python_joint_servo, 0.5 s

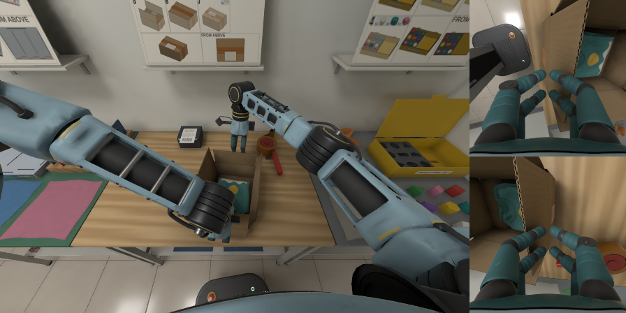R joints 77 8 -66 43 74 -103 49, 570 -96 178, -20 6 -98, 94 -27 -21, 4, tips 18 -10 131, 19 10 131, -19 10 131, -19 -10 131. L joints 120 9 -117 132 -93 57 104, 287 -1 173, 19 -5 -98, 94 -27 19, 4, tips 19 10 131, 19 -10 131, -19 -10 131, -19 10 131. Torso joints 766. Base. Head -9 49. Camera 132 -12 643, 65 -10 -75, -15 -99 0
right.servo_j([1.337, 0.135, -1.155, 0.758, 1.295, -1.792, 0.860])
right.gripper.move(0.004)
right.move_thumb(0.018, -0.010, 0.131)
right.move_index(0.019, 0.010, 0.131)
right.move_middle(-0.019, 0.010, 0.131)
right.move_ring(-0.019, -0.010, 0.131)
left.servo_j([2.097, 0.157, -2.047, 2.310, -1.626, 0.995, 1.819])
left.gripper.move(0.004)
left.move_thumb(0.019, 0.010, 0.131)
left.move_index(0.019, -0.010, 0.131)
left.move_middle(-0.019, -0.010, 0.131)
left.move_ring(-0.019, 0.010, 0.131)
torso.move(0.766)
base.move(0.000, 0.000, 0.000)
head.move(-0.151, 0.851)

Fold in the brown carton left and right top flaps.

right.servo_j([1.298, 0.199, -1.143, 0.927, 1.301, -1.809, 0.951])
right.gripper.move(0.005)
right.move_thumb(0.019, -0.011, 0.131)
right.move_index(0.019, 0.011, 0.131)
right.move_ring(-0.019, -0.010, 0.132)
left.servo_j([2.084, 0.167, -2.049, 2.256, -1.593, 0.997, 1.745])
left.move_thumb(0.019, 0.011, 0.131)
left.move_ring(-0.019, 0.011, 0.131)
